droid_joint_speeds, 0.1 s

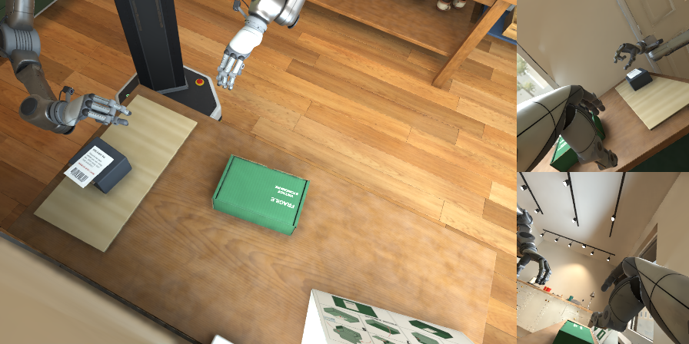R joints 17 30 -19 84 -36 45 84, 633 -143 213, 37 85 -37, 28 28 92, 27, tips 14 21 134, 16 81 135, 7 47 80, -11 43 71. L joints 84 77 -118 118 -53 -12 140, 547 175 192, 23 -25 -94, -65 68 -34, 81, tips 11 -2 134, 25 -99 135, 6 -100 135, -11 -100 132. Torso joints 752. Base. Camera 1248 -45 989, -41 22 -88, 32 94 9

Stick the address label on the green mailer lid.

[0.01, 0.00, -0.01, -0.01, 0.00, 0.00, 0.00, 0.74, 0.000, 0.000, 0.000, 0.000, 0.000, 0.000, 0.000, 0.000, 0.000, 0.000, 0.000, 0.000, -0.03, 0.00, 0.04, -0.02, -0.02, 0.02, 0.02, 0.21, 0.000, 0.000, 0.000, 0.000, 0.000, 0.000, 0.000, 0.000, 0.000, 0.000, 0.000, 0.000, 0.000, -0.065, -0.279, 0.30]
